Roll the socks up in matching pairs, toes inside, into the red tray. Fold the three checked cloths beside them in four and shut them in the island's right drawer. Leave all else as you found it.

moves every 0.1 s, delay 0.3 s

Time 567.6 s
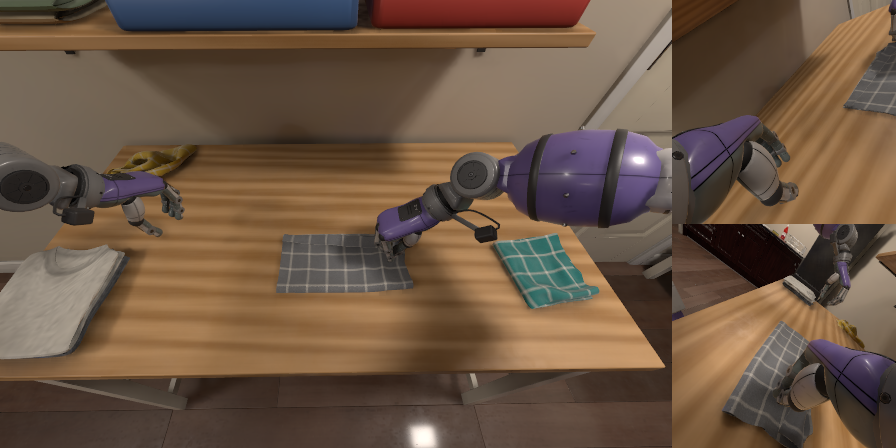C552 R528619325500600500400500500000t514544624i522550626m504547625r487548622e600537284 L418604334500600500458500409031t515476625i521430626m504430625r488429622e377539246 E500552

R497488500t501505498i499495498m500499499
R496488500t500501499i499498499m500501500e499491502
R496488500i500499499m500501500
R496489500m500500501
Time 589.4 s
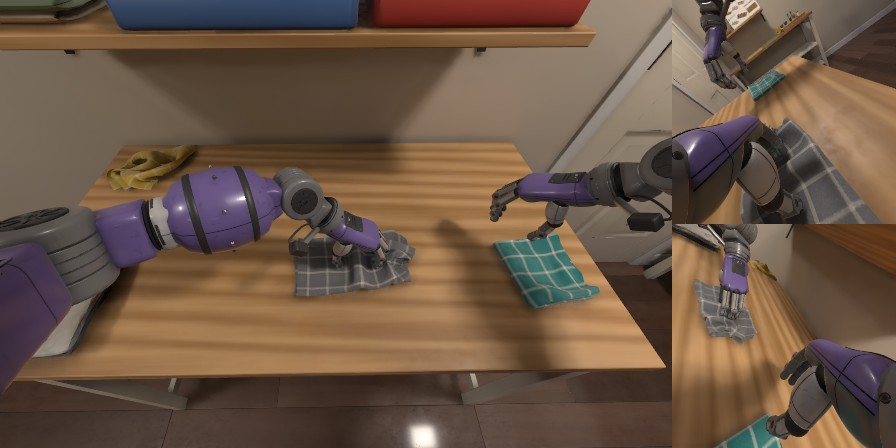C552 R586604332499600501429498570054t515512624i521582625m504582625r488582621e623529250 L512626324501600500400501496053t514489624i521419626m504422625r488420622e424565290 E500552

Lt501497500m500503500
Lt501495499i500505499r500506500
Lt501484497i500511498m500504499r500506500
Lt502477495i500514497m500506498r500505500
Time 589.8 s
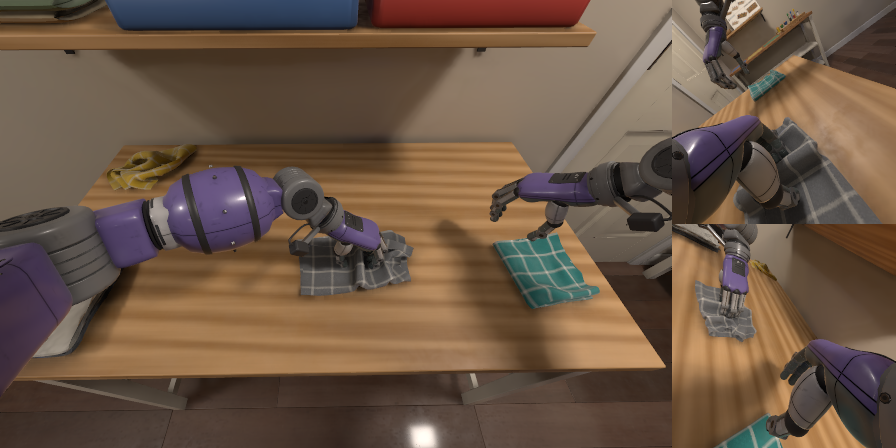C552 R586604332499600501429498570054t515512624i521582625m504582625r488582621e623529250 L512626324501600500400501496041t515482624i521426626m504427625r488426622e424565290 E500552

Lt501485497i500510498r500504500
Lt500497500i500504500m500504500r500505500
Lt499505502i500500501r500505500
Lt499506502i500499501r500505500
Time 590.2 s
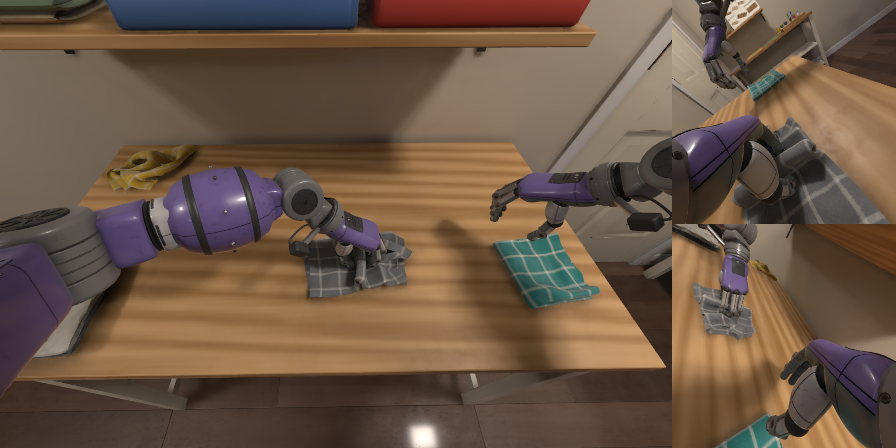C552 R586604332499600501429498570054t515512624i521582625m504582625r488582621e623529250 L512626324501600500400501496011t516462621i521439623m504433623r488433622e424565290 E500552

Lm500501501r500504500
Lt500504501
Lr500502499
Lt500503501i500499501
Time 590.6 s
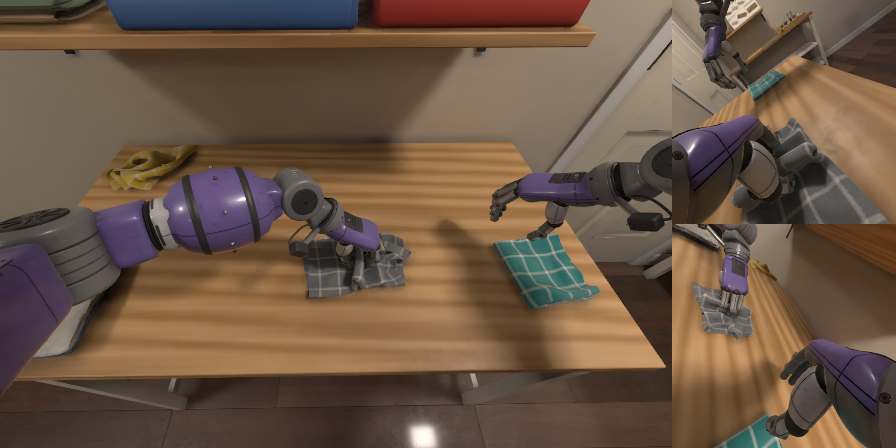C552 R586604332499600501429498570054t515512624i521582625m504582625r488582621e623529250 L512626324501600500400501496015t515467623i521439624m504435624r488439622e424565290 E500552

Li500498501
Lt500502501
Lr500501500
hold
Li500499500m500501500
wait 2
Lt500496499i500503500m500502500
Lt501487496i500508498m500505499
Lt502477492i499513496m500507498r500501500
Lt502478491i499512495m500507497r500502500
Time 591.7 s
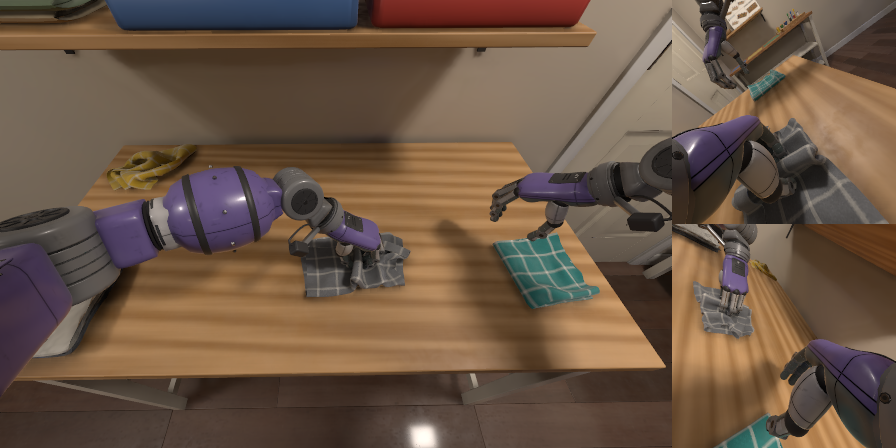C552 R586604332499600501429498570054t515512624i521582625m504582625r488582621e623529250 L512626324501600500400501496017t515470624i521439625m504436625r488442621e424565290 E500552

Lt502483493i499510496m500506498
Lt502483493i500511496r500502500
Li500512496m500505499
Lt502482492i500513495r500502500
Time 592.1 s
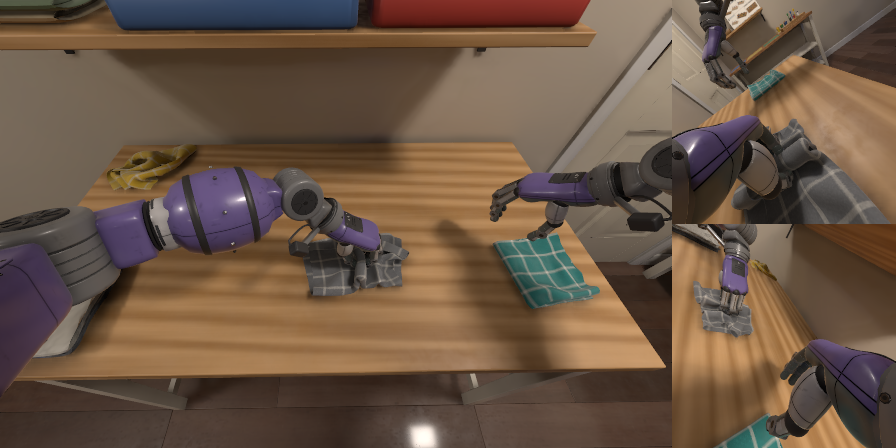C552 R586604332499600501429498570054t515512624i521582625m504582625r488582621e623529250 L512626324501600500400501496001t516459621i520444623m504442623r488444621e424565290 E500552

Li499514495m501506498r500502501
Lt502481492
Li499514495r500502500
Lt502480491i500515494m500505498
Lm500506498
Lt502479491r500501500
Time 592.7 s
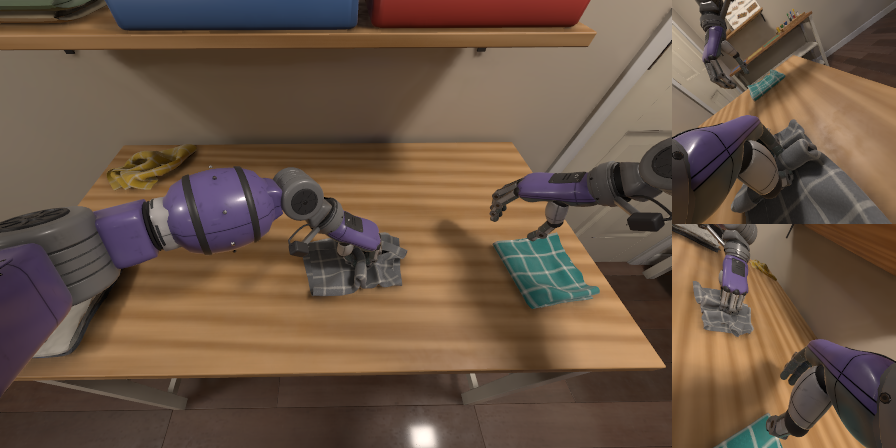C552 R586604332499600501429498570054t515512624i521582625m504582625r488582621e623529250 L512626324501600500400501496000t516459622i521444625m505444624r488447622e424565290 E500552

hold
Li498515494r500501500
Lr500501500
L500498500i499516494
L500492500m500506498r500501500
L500487500t502478490
L500485500i497516493m500507497r500501500
L500485500r500501500
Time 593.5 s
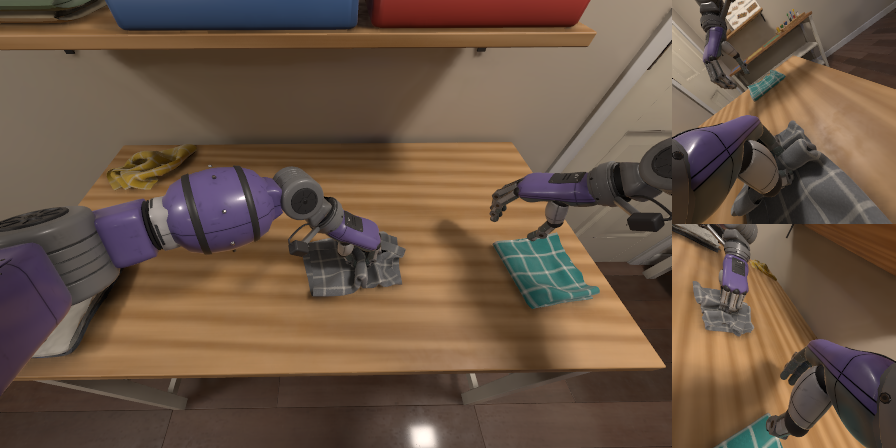C552 R586604332499600501429498570054t515512624i521582625m504582625r488582621e623529250 L512625324501600500400501496000t517459622i522445625m505445624r488448622e424564290 E500552

L500484500i498517493
L500485500r500501500
L500485500
L500485500t504477490
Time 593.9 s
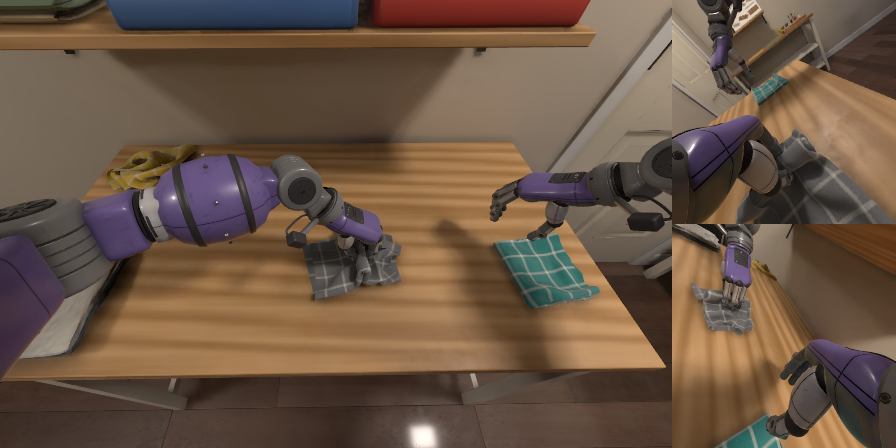C552 R586604332499600501429498570054t515512624i521582625m504582625r488582621e623529250 L512618324501600500400501496000t515459622i518444625m504446624r488449622e423562291 E500552

L500486500e498490504
L500486500i502518493m500506497
L500485500m500507497r500501500
L500486500
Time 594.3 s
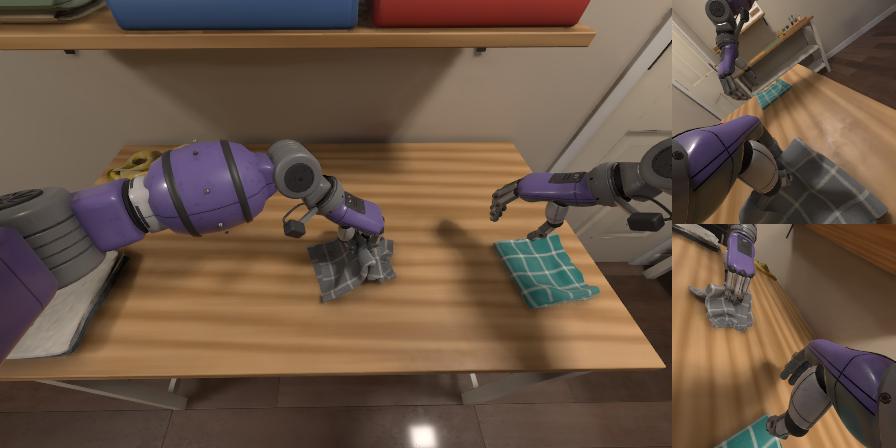C552 R586604332499600501429498570054t515512624i521582625m504582625r488582621e623529250 L512612324501600500400501496000t514459623i517444625m504446624r488450622e422559292 E500552

L500485500i502519492
L500486500t504476489
L500486500
L500485500
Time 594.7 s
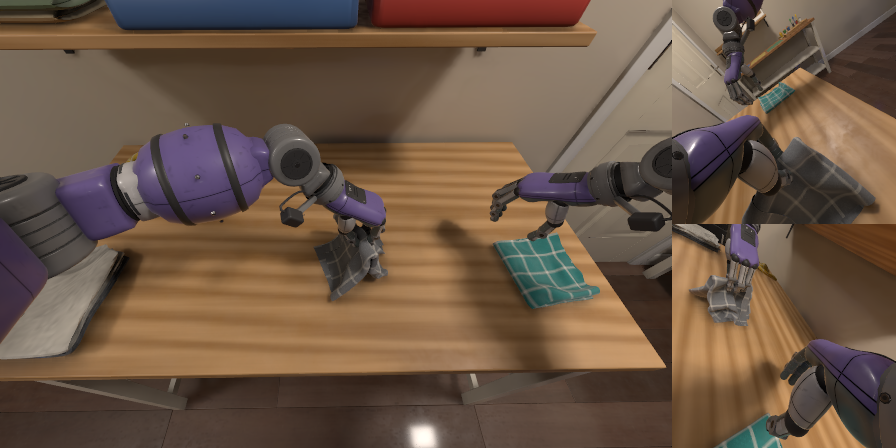C552 R586604332499600501429498570054t515512624i521582625m504582625r488582621e623529250 L512606324501600500400501496000t514459623i516444626m503447624r488451622e421555293 E500552

L500485500
L500486500
L500486500
L500485500
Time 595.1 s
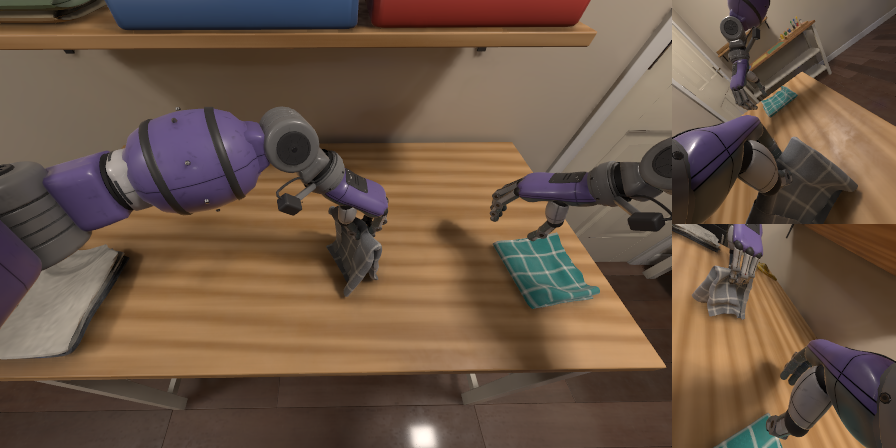C552 R586604332499600501429498570054t515512624i521582625m504582625r488582621e623529250 L512600324501600500400501496000t514459623i516444626m503447624r488451622e420553293 E500552

L500486500
L500489500
hold
hold
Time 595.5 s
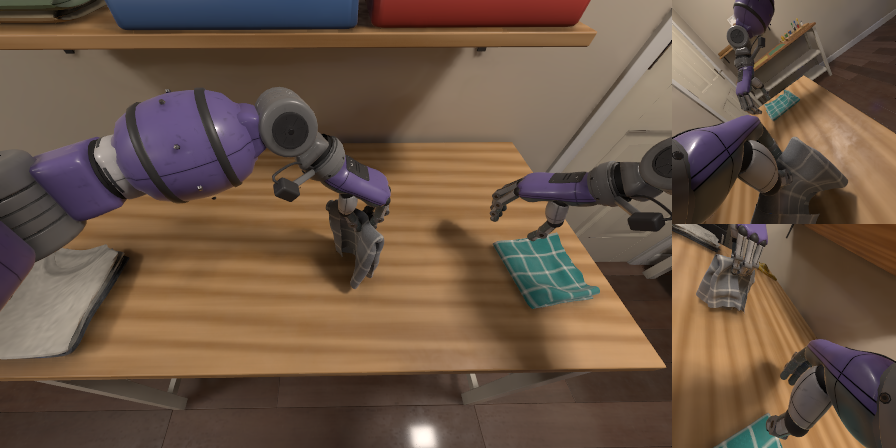C552 R586604332499600501429498570054t515512624i521582625m504582625r488582621e623529250 L512594324501600500400501496000t514459623i516444626m503447624r488451622e420550294 E500552

hold
hold
hold
hold
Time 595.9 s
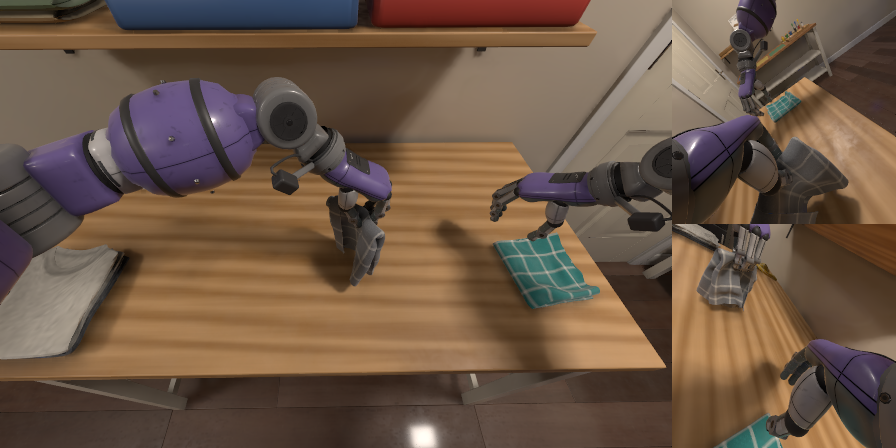C552 R586604332499600501429498570054t515512624i521582625m504582625r488582621e623529250 L512593324501600500400501496000t514459623i516444626m503447624r488451622e420550294 E500552

hold
hold
hold
hold
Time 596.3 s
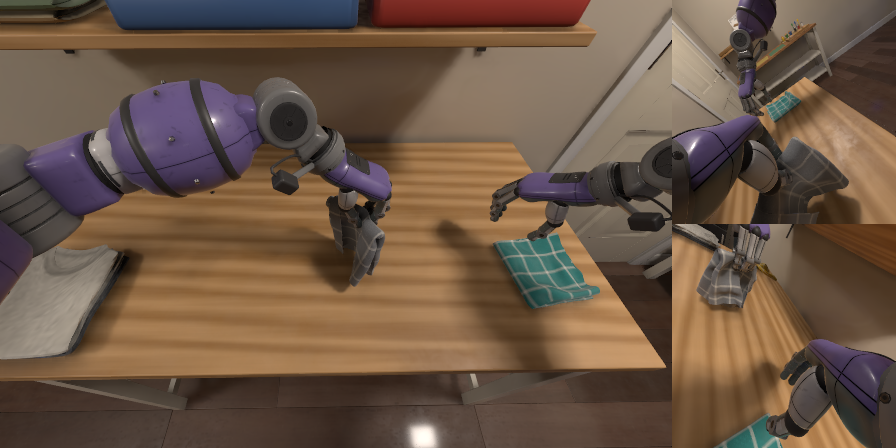C552 R586604332499600501429498570054t515512624i521582625m504582625r488582621e623529250 L512593324501600500400501496000t514459623i516444626m503447624r488451622e420550294 E500552

L494498500
L487497500500501500500
L483497500500502501500
L483498500
L483497501500501500500e488495494
L483497500500502500500e487495494
L483497500e488496494
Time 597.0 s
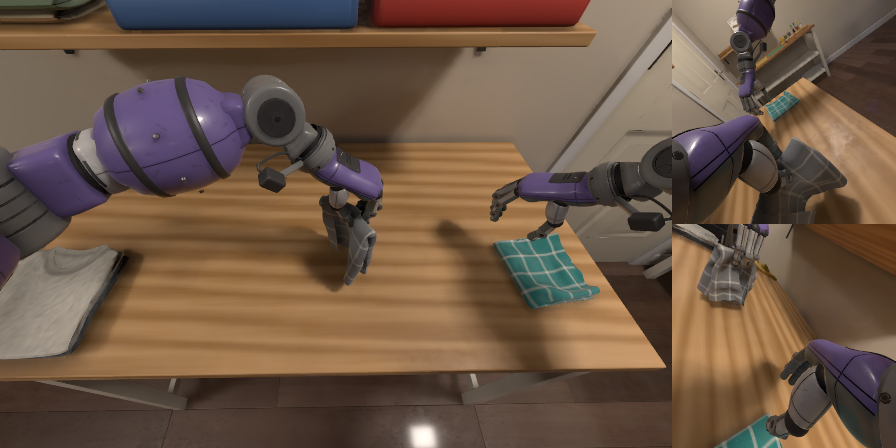C552 R586604332499600501429498570054t515512624i521582625m504582625r488582621e623529250 L507592324501600500400501498000t514459623i516444626m503447624r488451622e416549292 E500552

L484498500499502501500
L484497500
L483498500500501500500
L483498500500502500500
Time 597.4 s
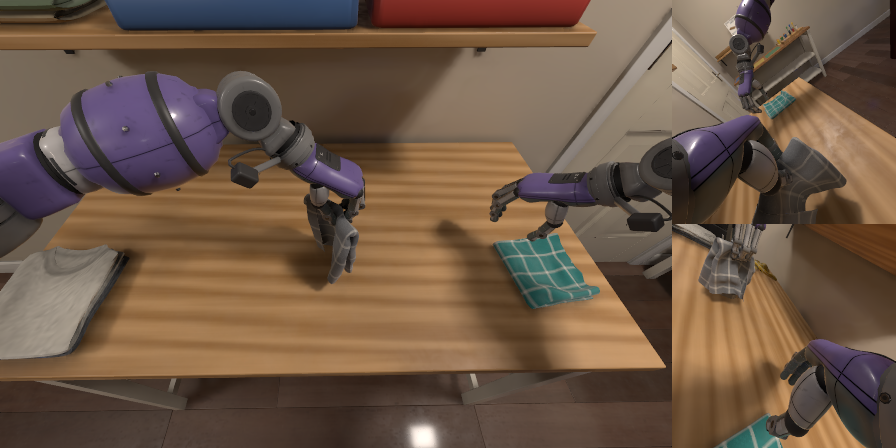C552 R586604332499600501429498570054t515512624i521582625m504582625r488582621e623529250 L499590324501600501400501500000t514459623i516444626m503447624r488451622e411547290 E500552

L483497500
L484499500500502502500
L485500500500502503500
L484501500500502503500
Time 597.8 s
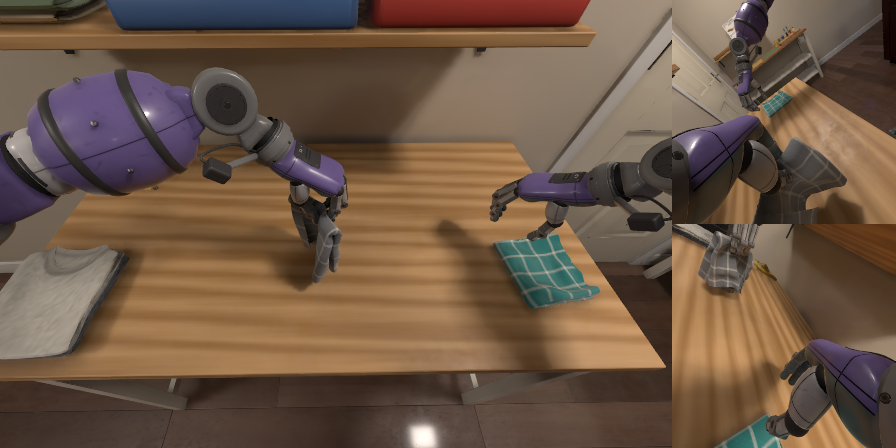C552 R586604332499600501429498570054t515512624i521582625m504582625r488582621e623529250 L492590324500600500400500503000t514459623i516444626m503447624r488451622e406547287 E500552

L483501500500501503500
L484502500500502503500
L485502500500502503500
L484501500500502503500
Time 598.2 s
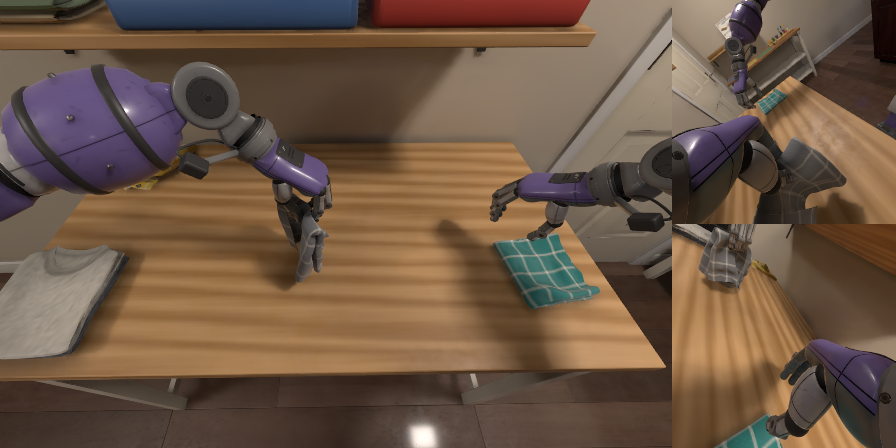C552 R586604332499600501429498570054t515512624i521582625m504582625r488582621e623529250 L485590324497600500400497505000t514459623i516444626m503447624r488451622e403546285 E500552

L486502500500501504500
L496507500500501506500e502496503
L507513500501500508500e510498509
L513516500501500508500e515501512
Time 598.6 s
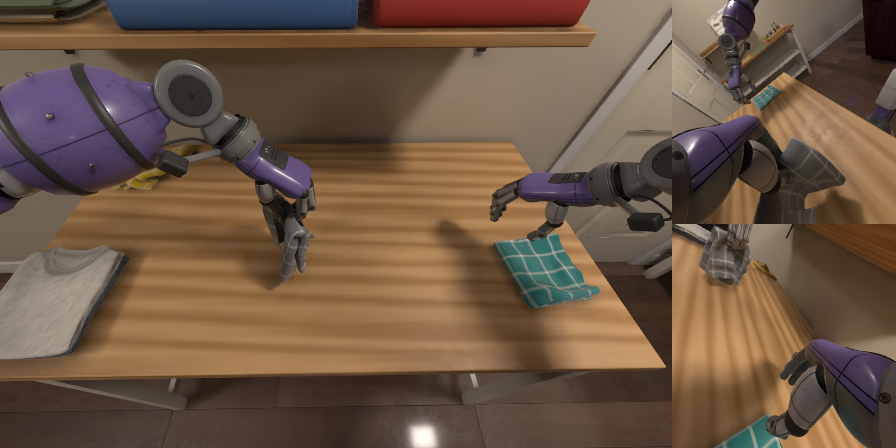C552 R586604332499600501429498570054t515512624i521582625m504582625r488582621e623529250 L479590324493600501401493508000t514459623i516444626m503447624r488451622e401545283 E500552

L514516500501500508500e516502512
L515513500500500508500
L515508500501500507500
L516506500501500506500
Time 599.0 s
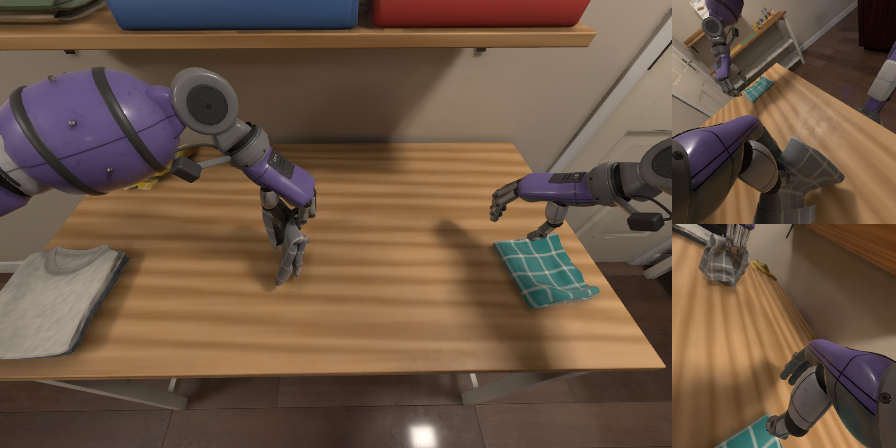C552 R586604332499600501429498570054t515512624i521582625m504582625r488582621e623529250 L481596324482598501402482508000t514459623i516444626m503447624r488451622e406545287 E500552

L516506500501500505500
L516505500501500505500
L516505499501500506500
L516506500500500506500
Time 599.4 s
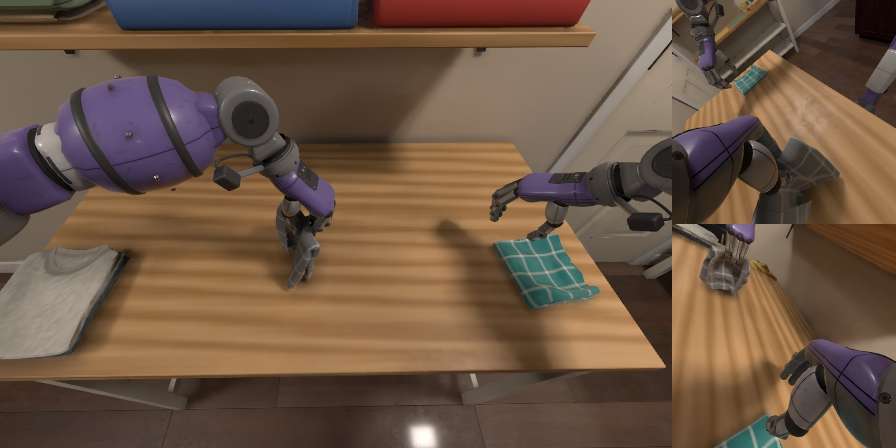C552 R586604332499600501429498570054t515512624i521582625m504582625r488582621e623529250 L487599324472596502404472508000t514459623i516444626m503447624r488451622e414546292 E500552

L514506500500500505500
L509504500501500503500
hold
hold
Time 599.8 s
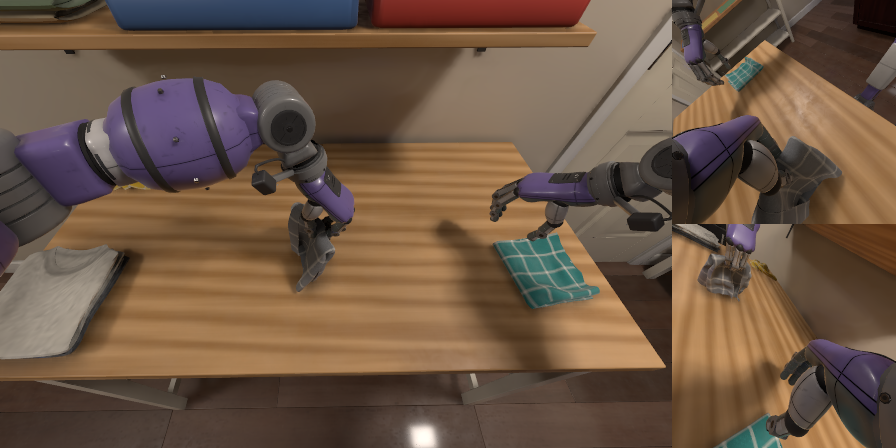C552 R586604332499600501429498570054t515512624i521582625m504582625r488582621e623529250 L493602324465593503407464508000t514459623i516444626m503447624r488451622e423546296 E500552

hold
hold
hold
hold
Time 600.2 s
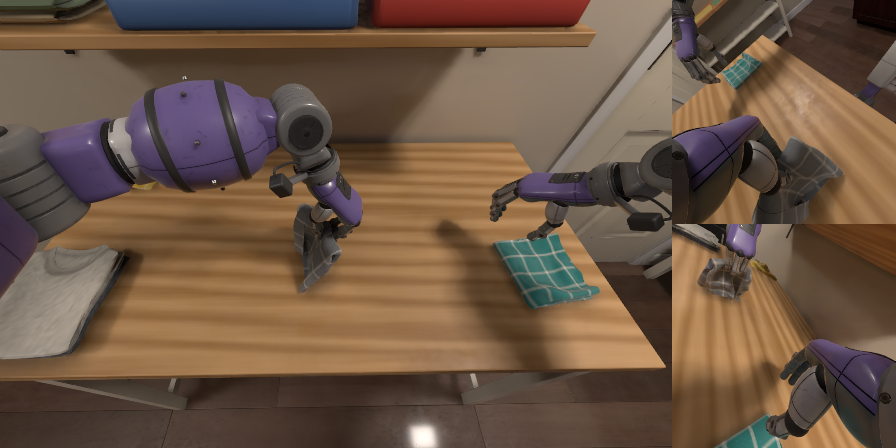C552 R586604332499600501429498570054t515512624i521582625m504582625r488582621e623529250 L495602324463593503408463507000t514459623i516444626m503447624r488451622e424546297 E500552

hold
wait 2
L507502500500500505500
L513505500500500509500
L516506500501500510500
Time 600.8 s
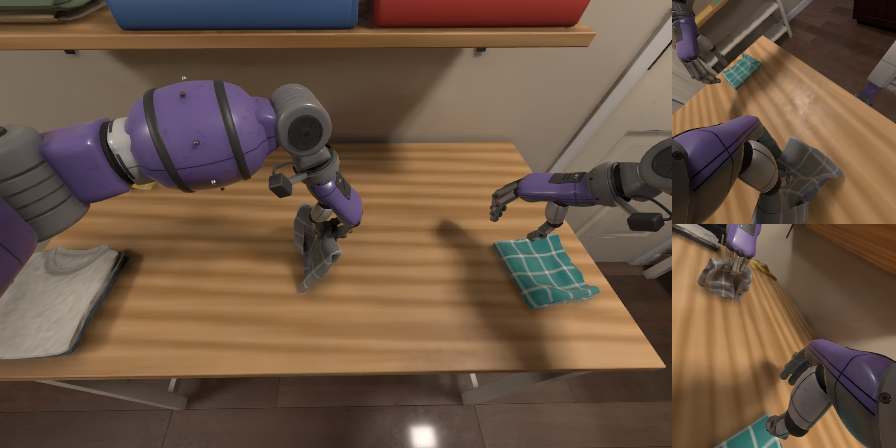C552 R586604332499600501429498570054t515512624i521582625m504582625r488582621e623529250 L495602324463593503407463507000t514459623i516444626m503447624r488451622e423546297 E500552

L516506500501500510500
L516505500501500511500
L515506500501500510500e532494507
L515507500501500509500
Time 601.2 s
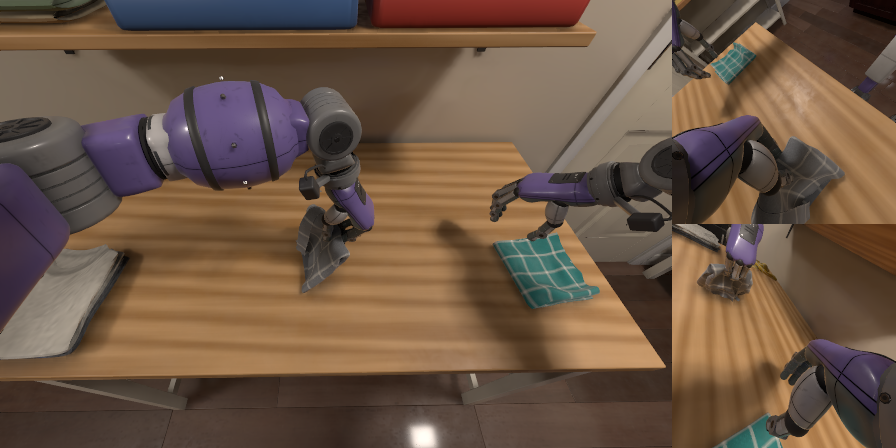C552 R586604332499600501429498570054t515512624i521582625m504582625r488582621e623529250 L500604324451587504413451507000t514459623i516444626m503447624r488451622e434545301 E500552

L513507500501500507500
L513509499501501506500
L512509500501500505500
L513509500500500506500
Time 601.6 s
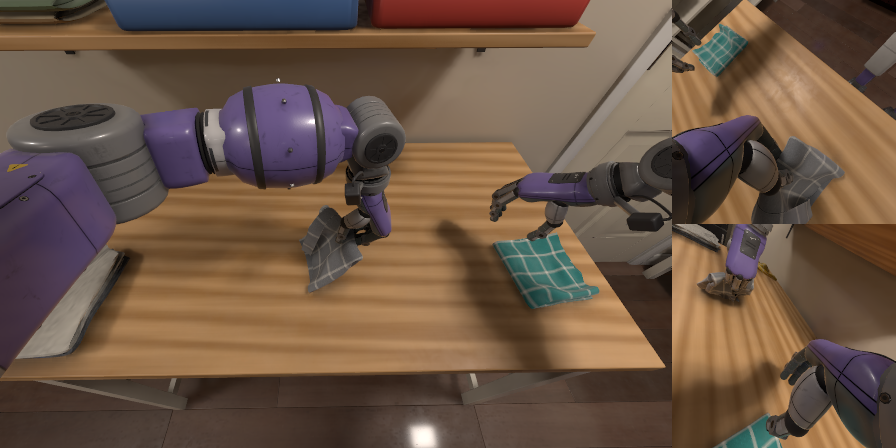C552 R586604332499600501429498570054t515512624i521582625m504582625r488582621e623529250 L506607324440580505421440506000t515459623i516444626m503447624r488451622e447544303 E500552

L513509500500500506500
L513508500501500506500
L512509500501500506500e523508496
L512509500501500505500e521510495
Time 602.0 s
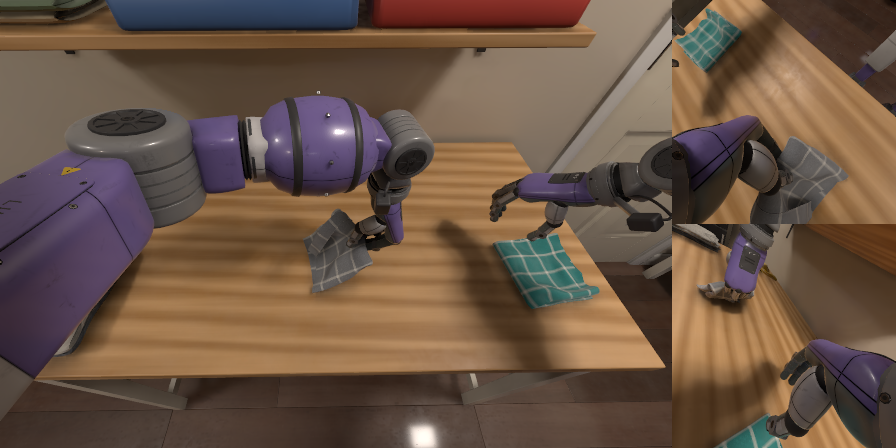C552 R586604332499600501429498570054t515512624i521582625m504582625r488582621e623529250 L511610324433574505426433506000t515459623i516444626m503447624r488451622e457545302 E500552

L511509499501501503500e518511495
L511509500501501503500e518510494
L511510500500500503500e519510493
L512510500500500503500e520509492
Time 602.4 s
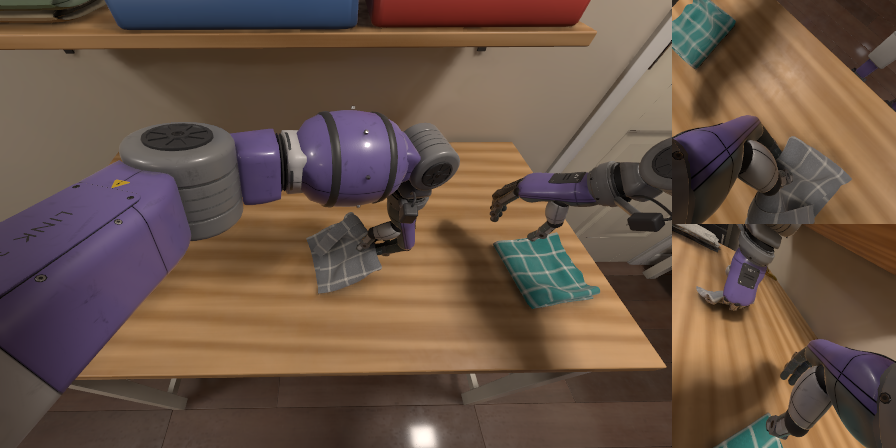C552 R586604332499600501429498570054t515512624i521582625m504582625r488582621e623529250 L515614324428569506431428506000t515459623i516444626m503447624r488451622e466549301 E500552

L511510500501500503500e519508491
L510510500501500503500
L510510500
L507506500
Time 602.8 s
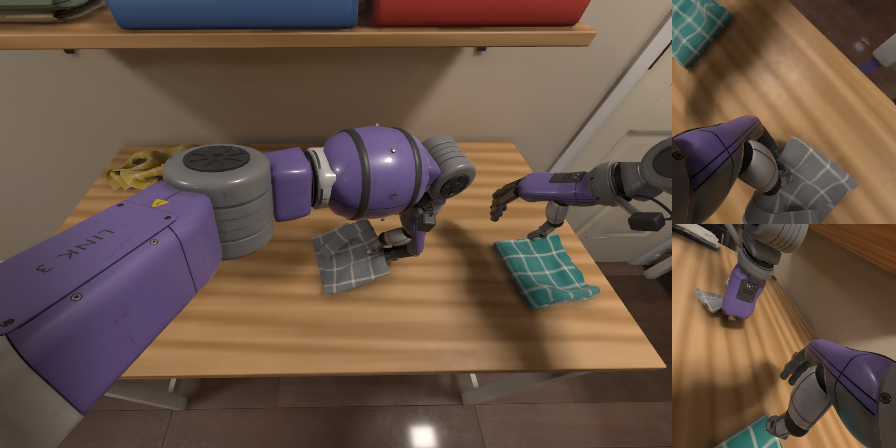C552 R586604332499600501429498570054t515512624i521582625m504582625r488582621e623529250 L520618324425566506434425505000t515459623i516444626m503447624r488451622e474553297 E500552

L503502500500500501500
L500500500
hold
hold
